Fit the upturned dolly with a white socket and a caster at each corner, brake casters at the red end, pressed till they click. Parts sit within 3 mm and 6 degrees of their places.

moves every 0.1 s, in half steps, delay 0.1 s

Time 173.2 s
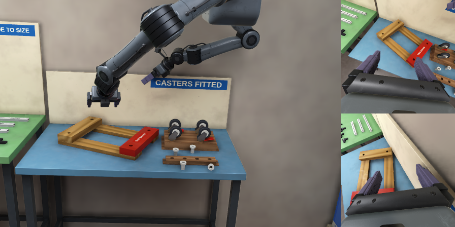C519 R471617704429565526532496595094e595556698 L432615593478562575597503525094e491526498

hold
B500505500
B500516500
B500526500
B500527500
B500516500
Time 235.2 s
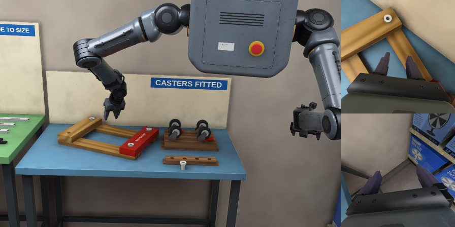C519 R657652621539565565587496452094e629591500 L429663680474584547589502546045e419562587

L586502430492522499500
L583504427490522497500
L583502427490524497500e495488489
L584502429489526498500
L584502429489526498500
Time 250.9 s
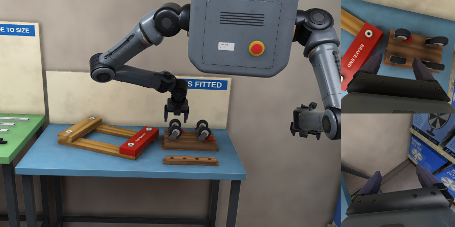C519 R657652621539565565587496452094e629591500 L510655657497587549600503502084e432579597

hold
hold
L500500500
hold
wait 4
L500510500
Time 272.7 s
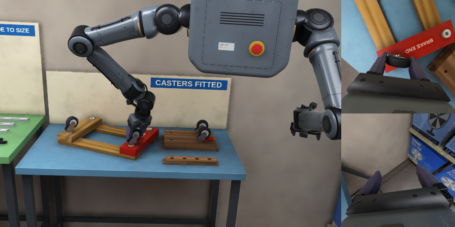C519 R657652621539565565587496452094e629591500 L461666632474590535581501559059e416552589

L498494501499502498524
hold
hold
hold
hold
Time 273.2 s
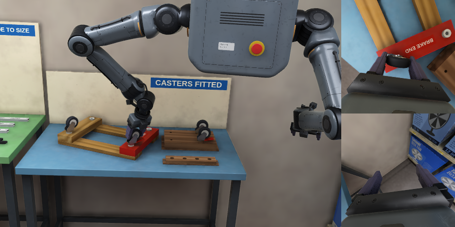C519 R657652621539565565587496452094e629591500 L461666632475590535581500559066e416552589

L500500497500500500500
hold
hold
hold
Le497504485
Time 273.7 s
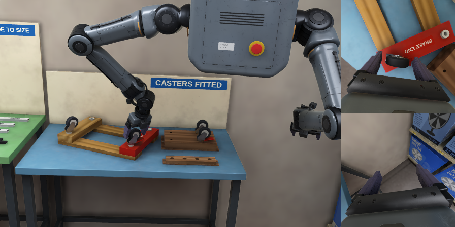C519 R657652621539565565587496452094e629591500 L461665632475590535581500559083e416551589

Le500510478
Le500510478
Le501512473
Le501512473
Le502512474
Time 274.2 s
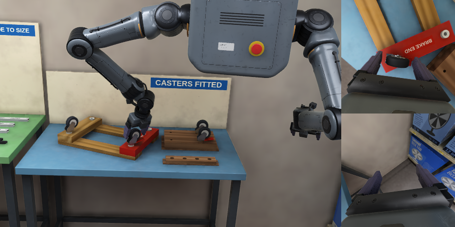C519 R657652621539565565587496452094e629591500 L461665632475590535581500558083e416554584

Le503514469
Le504516463
Le507518461
Le509522457
Le511524453
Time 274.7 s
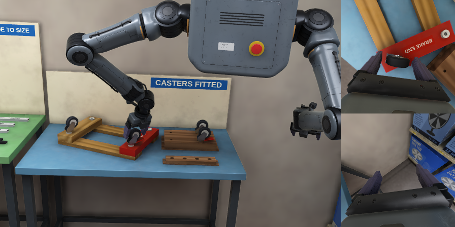C519 R657652621539565565587496452094e629591500 L461665632475590535581500558083e417558575

Le514526451
Le518526446
L500496500e517520454
L500486500e506504477
L500468503e498488490
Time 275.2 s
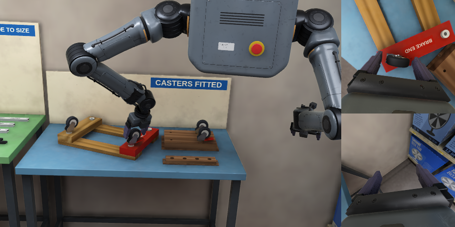C519 R657652621539565565587496452094e629591500 L462664631475590535581500559083e421564561

L500452503e494482485
L503444500
L508442501
L525446507500504500500
L557458516501508502500
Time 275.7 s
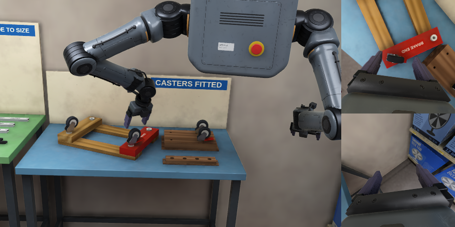C519 R657652621539565565588496452094e629591500 L463650632475590535581500558083e421562555

L584472526502510503500
L599484533504514502500
L605492534503518500500
L600498535504522502500
L605506532506526501500
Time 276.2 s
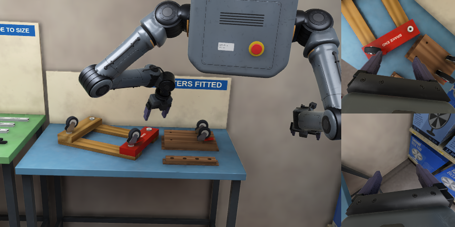C519 R656652621539565565587496452094e629591500 L487645640479589541588500547083e433583559

L599508533507528503500
L601510532507530503500
L602512531507530503500
L602514531506526501500
L602518531504524502500
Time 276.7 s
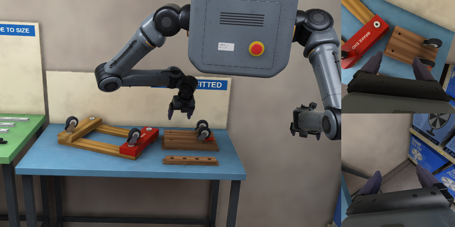C519 R657652621539565565587496452094e629591500 L516647649488585551598501521083e439588594

L599520531504522502500
L595522528503518500500
L580522524503512500500
L566522517500508500500
L548518513500506500500
